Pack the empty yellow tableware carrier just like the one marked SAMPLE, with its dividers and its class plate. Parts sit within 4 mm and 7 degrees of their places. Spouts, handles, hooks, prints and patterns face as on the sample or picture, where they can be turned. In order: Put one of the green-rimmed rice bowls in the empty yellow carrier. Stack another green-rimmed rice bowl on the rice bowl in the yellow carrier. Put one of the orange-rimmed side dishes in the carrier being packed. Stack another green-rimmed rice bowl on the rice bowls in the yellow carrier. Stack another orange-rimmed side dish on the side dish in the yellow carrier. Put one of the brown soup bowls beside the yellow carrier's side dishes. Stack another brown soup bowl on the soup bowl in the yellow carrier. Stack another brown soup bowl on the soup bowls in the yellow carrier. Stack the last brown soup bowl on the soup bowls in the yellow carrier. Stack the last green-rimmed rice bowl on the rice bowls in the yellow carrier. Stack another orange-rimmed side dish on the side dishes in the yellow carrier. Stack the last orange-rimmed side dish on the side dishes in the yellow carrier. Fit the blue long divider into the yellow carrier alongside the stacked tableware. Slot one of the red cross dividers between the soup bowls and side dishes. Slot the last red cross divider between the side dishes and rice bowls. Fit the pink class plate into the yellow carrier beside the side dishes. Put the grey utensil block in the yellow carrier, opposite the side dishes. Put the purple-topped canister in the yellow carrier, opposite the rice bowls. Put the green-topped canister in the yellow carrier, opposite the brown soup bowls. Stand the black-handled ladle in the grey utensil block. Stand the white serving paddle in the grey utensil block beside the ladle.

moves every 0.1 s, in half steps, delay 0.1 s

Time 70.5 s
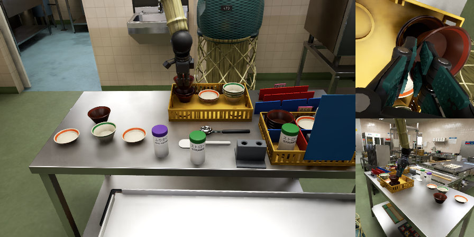C534 R500644537502593536505464593008e474488575

hold
hold
R500518500499500498500
R498538501498500499500
R498540501
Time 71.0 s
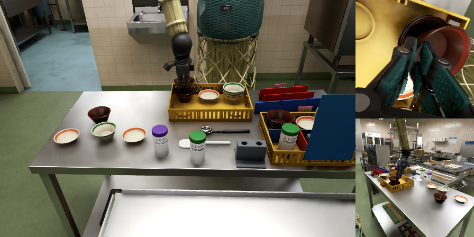C534 R500648537503594535505465594008e473491574

R500530500
R502522501
R501516502500500500512
R498510501
hold
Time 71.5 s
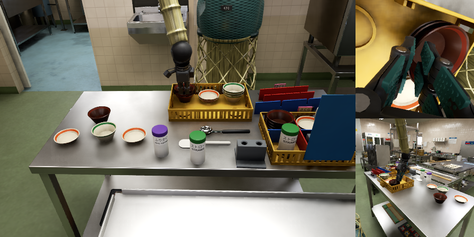C534 R500654537503594534505465594019e474495571

hold
hold
hold
hold
hold
R502472491
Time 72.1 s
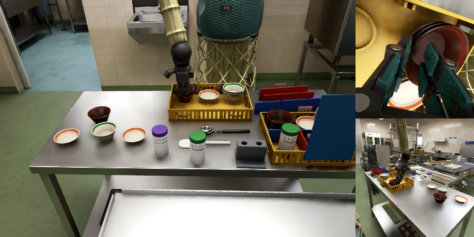C534 R500654537503594534505465594020e474495571

R496446478
R468448468500498500500
R439468462502494499504
R419488457502492499500
R408500456502492501506
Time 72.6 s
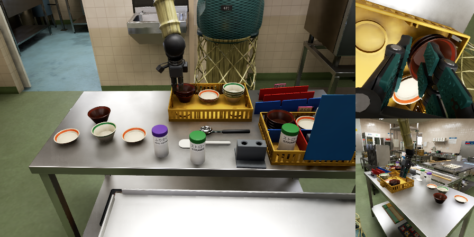C534 R491644529502594535502465594023e469491575

R408502458502494501500
R409500460502494501500
R409502460501492502500
R408502458501492502500
R408502458502492501500
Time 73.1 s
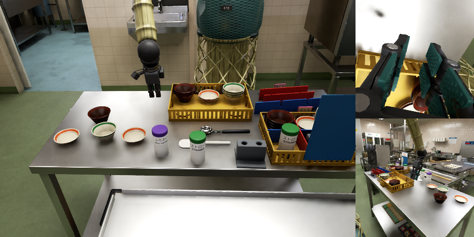C534 R462645516499593537496463593026e457502575

R408502458501492502500
R409504460501492502500
R408502458501492502500
R408502458501492502500
R410502458502492501500
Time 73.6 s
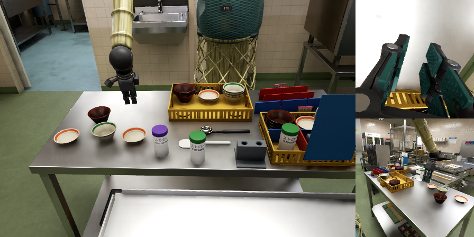C534 R439645506496592538490462592026e450511574

R410502458502492501500
R408502458501492502500
R409504460501492502500
R414510465501492502500
R437520479501494502500
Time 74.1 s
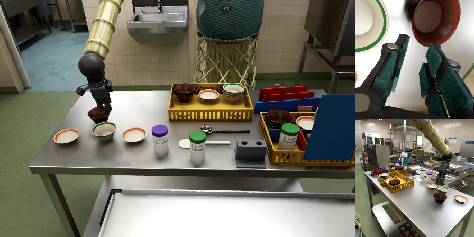C534 R411646493493591540483459590026e446534570

R465528494
R485520500
hold
hold
hold
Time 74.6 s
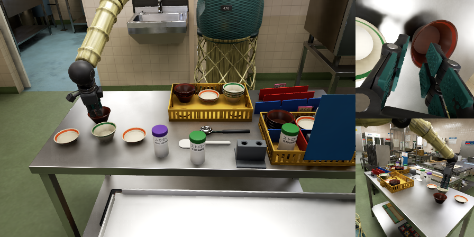C534 R406650493492591540482459589026e445540569

R501520510
R497542520
R496548522
R497540518
R500530515
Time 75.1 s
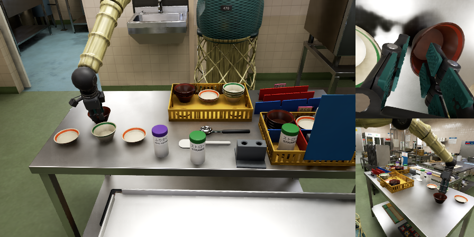C534 R405659496492591540482459589026e444542570

R501520510
R500510506
hold
hold
R502498499500500500474
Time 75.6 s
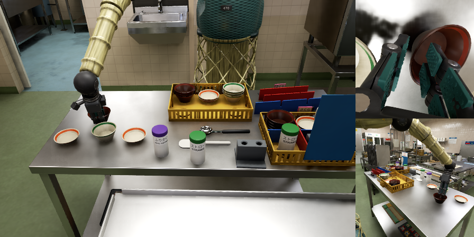C534 R405663498492591540482459589026e443544570

hold
hold
R501500502
hold
hold
hold
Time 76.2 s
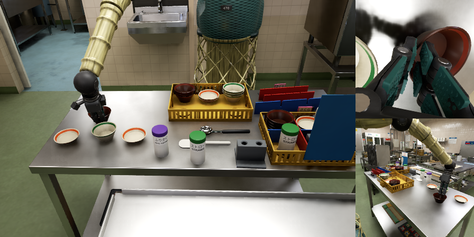C534 R405663498492591540482459589008e443544570

hold
R502474499
R507448502
R533432511500502500500
R562432525500504500500e496408522
R580434530500506500500e503402524
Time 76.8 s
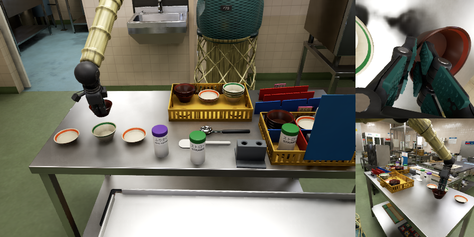C534 R411651501492592539483460590008e443529573

R587442533499508498500
R589450534499508498500
R592456535500508500500
R594464537500508500500
R597474538499508498500
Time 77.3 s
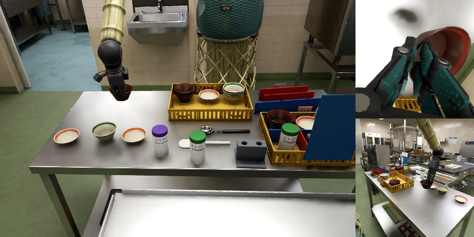C534 R436638511495592538490461592008e448505579

R599486539501508498500
R599496539502508499500
R601500537500508500500
R603498538499508498500
R602498541499508498500
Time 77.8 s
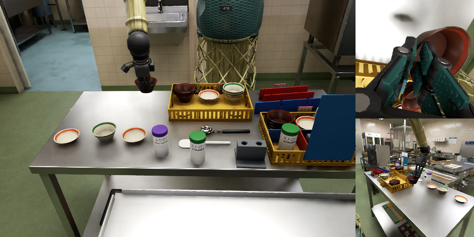C534 R460636520497592538495462592008e455495580

R599498539499508498500
R599500537499508498500
R601500537500508500500
R599502539500508500500
R594506537499508498500
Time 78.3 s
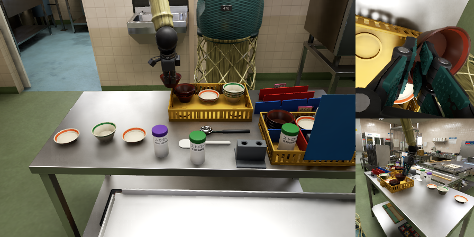C534 R490636533500593537503463593008e469485579

R569518528499506498500
R538530516
R518522505
hold
R501500502500502500500
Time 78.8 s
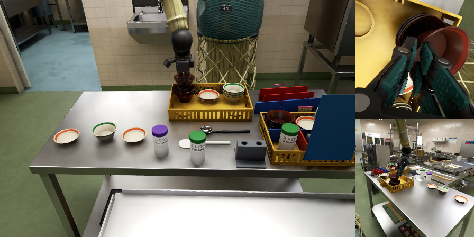C534 R500641537502593537505463593008e474486576

hold
R500502500
R498520499499500496500
R496536499498500494500
R494538502
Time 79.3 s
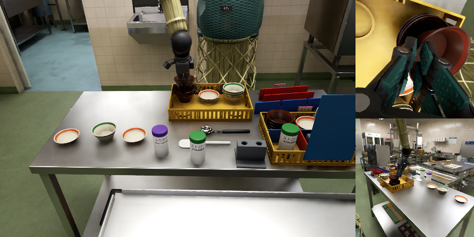C534 R500645537504593536505464593008e472490575

R498532501
R502524499
R502516499500498500512
R500508500
R500504500500500500500
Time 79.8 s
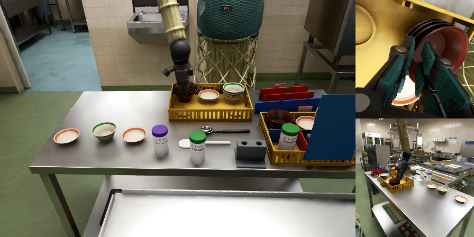C534 R500651537505593536504464593020e472494573

hold
hold
R501498502
hold
hold
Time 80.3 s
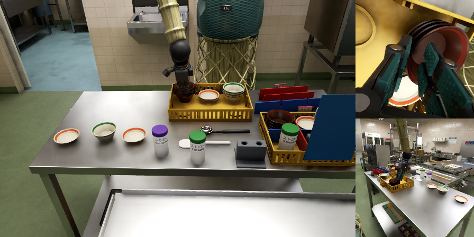C534 R500651537505593536504464593020e472494572

hold
R501472489
R495448476500498500503
R470450455498492501503
R446470437500484500504
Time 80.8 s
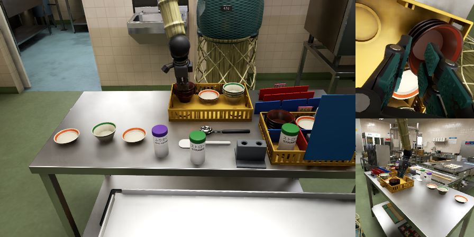C534 R497643531503593535502464593023e471490575

R430490425501478502500
R422504421499476502500
R422504421499474502500
R423504425499474502503
R423506425499474502500
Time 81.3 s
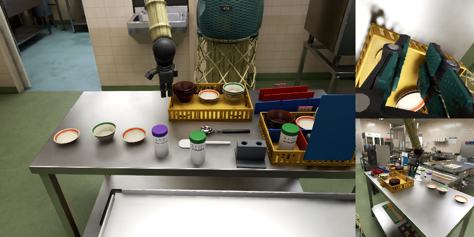C534 R476642510495593535481464591028e465501571

R420508421501474502500
R420506421501474504500
R423506423501476504500
R425506422499476502500
R423506423501474502500
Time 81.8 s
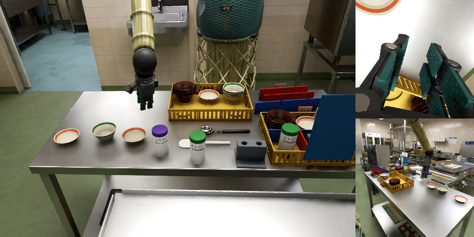C534 R457644490486593535463463585028e464514566

R420506421501474504500
R423508423501474504500
R428508427501476504500
R434510432501478504500
R445518449501480504500
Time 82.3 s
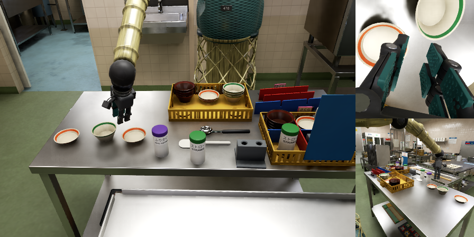C534 R434646468476592532444460572028e467545558

R458530471501486504500
R475526487499492502500
R491514497
hold
hold
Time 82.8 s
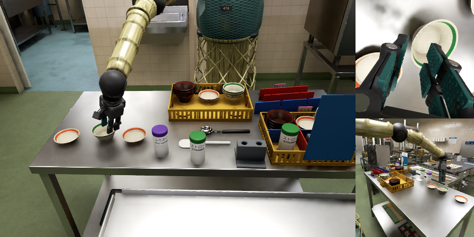C534 R427651464473591531439459568028e469558557

R500502500
R493522506
R488540514
R488546516
R489540514
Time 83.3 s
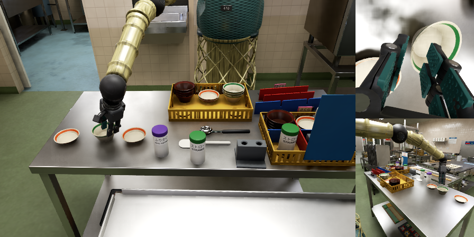C534 R425656466473591531440459568028e468560557

R493532511
R494522508
R497512505
hold
hold
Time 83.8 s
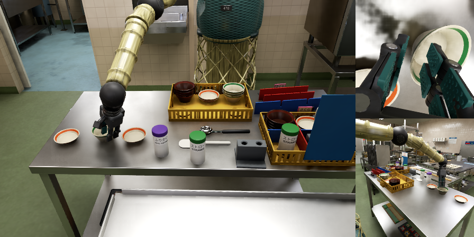C534 R423663468473591531439459568028e466564558

R500498500500500500472
hold
hold
hold
hold
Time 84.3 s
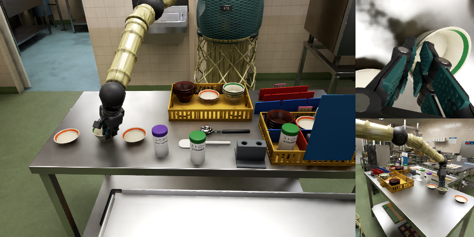C534 R423663468473591531439459568008e466564558

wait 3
R502474499
R507448502
R534436515500506500500
R564442531500510500500e489386512
R582448538498512501500e489386514
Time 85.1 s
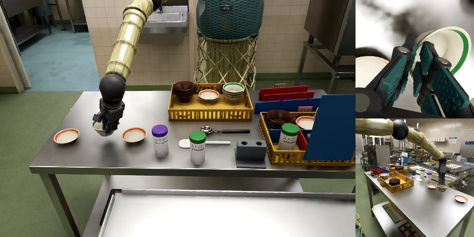C534 R426655469474591531441459569008e465551558

R589456540498516499500e500398515
R592460542499516498500
R592462542499516498500
R596464542499516498500
R596468542499516496500
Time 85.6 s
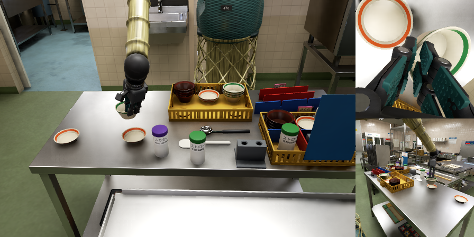C534 R450643481477592532450461578008e466523563

R597472544499516496500
R597478544499516498500
R597486544499516498500
R599494544499516498500
R599498544501518498500
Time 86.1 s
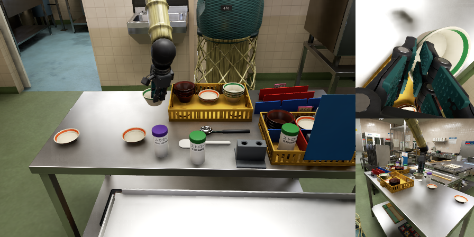C534 R478636494484593533463464585008e475503566

R599500544502516499500
R599500544500516500500e532474503
R599500546499516498500e530476504
R597498544499516498500
R597498544501518498500
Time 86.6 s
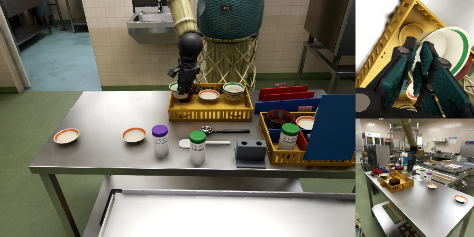C534 R503636506489593534475464590008e483497567

R599500544501518498500
R599500544502516499500
R597500544500516500500
R597500546500516500500
R597498544501516498500
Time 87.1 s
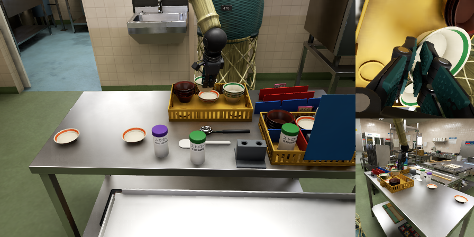C534 R529636518495593536489464593008e496491568

R597498544501516498500
R595502545502516499500
R590508542502514499500
R567520530501510498500
R538528516499508498500
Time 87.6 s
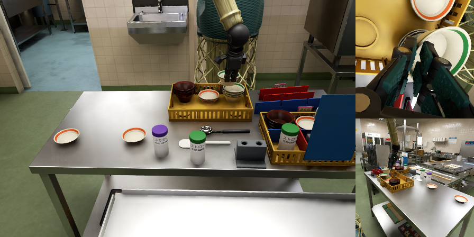C534 R555637531500593537503463593008e510488568

R514520506
hold
R501500502
hold
hold
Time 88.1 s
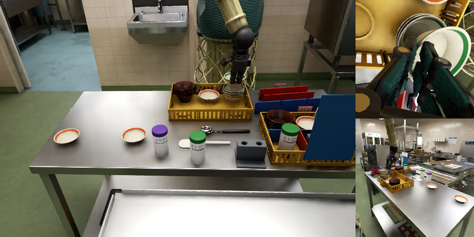C534 R560641533502593536506463593008e513490567

hold
hold
R498500501
hold
hold
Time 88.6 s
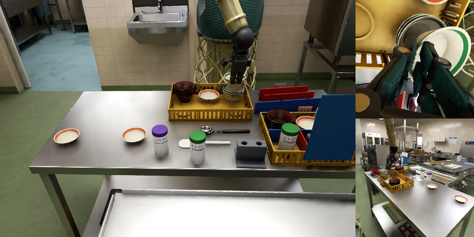C534 R560641533502593536506463593008e512490567

hold
R499520498499500498500
R499538498499500496500
R499540498
R498532499
R500524500
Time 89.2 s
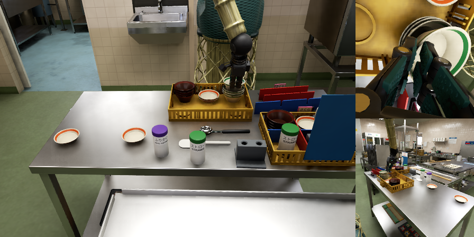C534 R560648533504593536505463593008e512496563

R502516499500500500511
R500510500
hold
hold
hold
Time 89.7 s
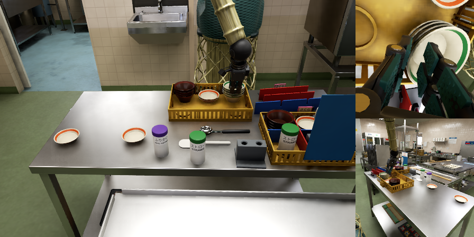C534 R560652533504593536505463593019e512498562

hold
hold
R499472490
R492448479500502500500
R463452475496512501500
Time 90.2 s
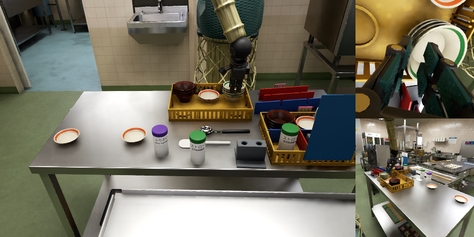C534 R559648531504593536505464593019e512497563

R435470478495524504500
R415488481493532504500
R409500483491534505500
R410504485492534507500
R410506485493534506500
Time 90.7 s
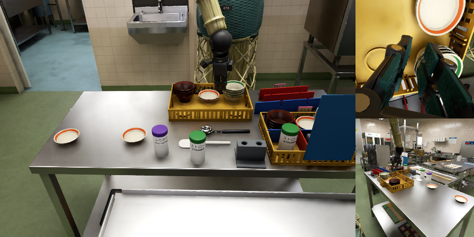C534 R539643525509595529530470591019e501489568

R410506485491536505500
R408506486491536505503
R408504486492534507500
R410504485492534507500
R412504484493536504500
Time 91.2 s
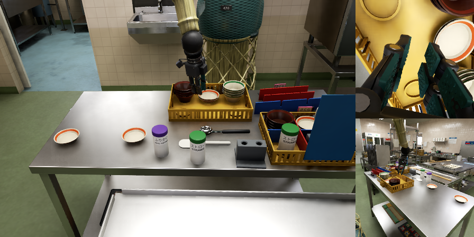C534 R514644521513598517560479577022e489486572

R410506485492536502500
R406506486492534502500
R408506486494534502500
R410504485494536500500
R411506487493536498500
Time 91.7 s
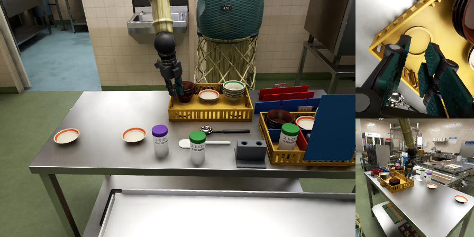C534 R486646516516599505585484550022e472487577

R409506487493536498500
R410506485493534498500
R410504485495534497500
R410504485494536495500
R410504485493536496500
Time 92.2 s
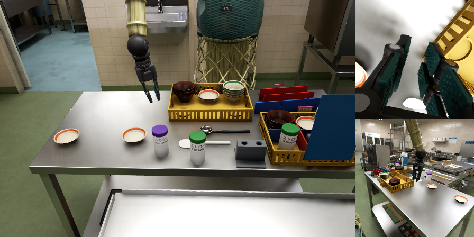C534 R463647512519598495596483523022e458490581

R411506487494536495500
R410504485494536495500
R410504485494534495500
R410504485494534493500
R410506485495534491500e452530521
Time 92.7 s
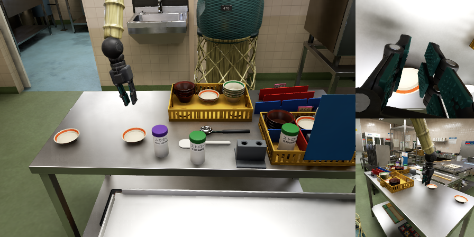C534 R435649507521596482596477488022e440498589

R408506486495534491500
R410504485495536491500
R412504486495536489500
R410504485495534489500
R408504486496532487500
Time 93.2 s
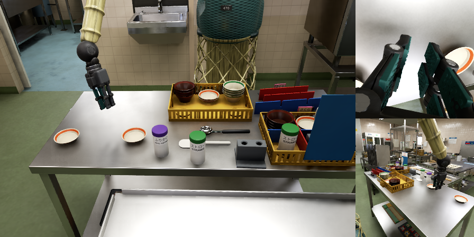C534 R412650504523593473586467460022e430505594

R410504485496532487500
R412506486496534487500
R412504486494534487500
R411502487494532487500
R410504485496532487500
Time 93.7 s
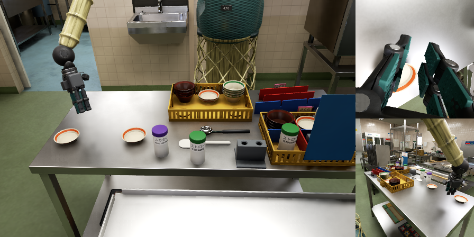C534 R387652499525589462564455438022e419519598

R411506483496534487500
R417510481494532487500
R442520480495524491500
R469526480498516494500
R492518486
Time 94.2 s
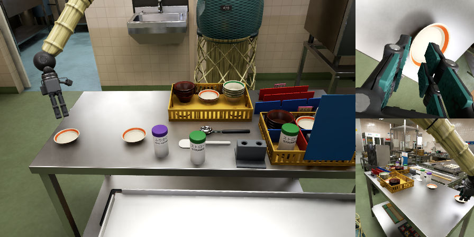C534 R365657494524585453538447425022e414538598

R501504496498502501500
hold
R502496501
hold
hold
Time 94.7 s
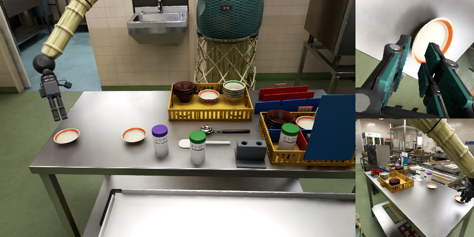C534 R365657493524584452538446425022e413539598

R504498499
hold
R504498499
hold
hold
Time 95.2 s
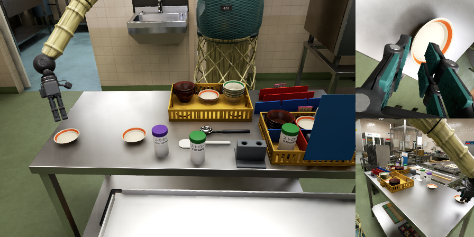C534 R366658493524584452538446425022e413539598

hold
R509516489
R515536479
R515544475
R513538480
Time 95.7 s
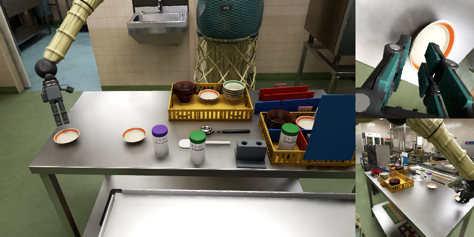C534 R368663490524584452538446425022e415544595

R511526486
R507516489
R506508492
R503504497
hold
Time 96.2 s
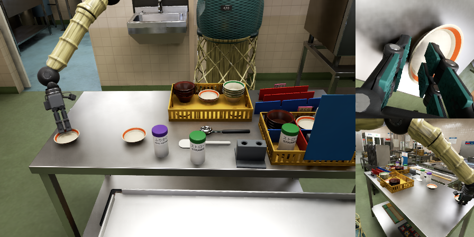C534 R369669486524584452538446425022e417552592

R501498502500500500477
hold
hold
hold
hold
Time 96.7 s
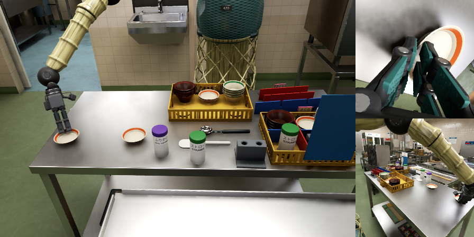C534 R369669486524584452538446425008e417552592

hold
hold
R501498502
R499496502
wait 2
R502498501
hold
R502494501
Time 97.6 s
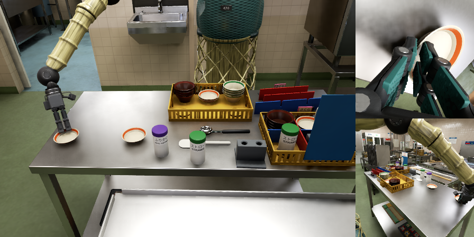C534 R369669487524584452538446424008e417551592

R502472501
R502446501499500502500
R502416501
R507398502
R514392504502496499500
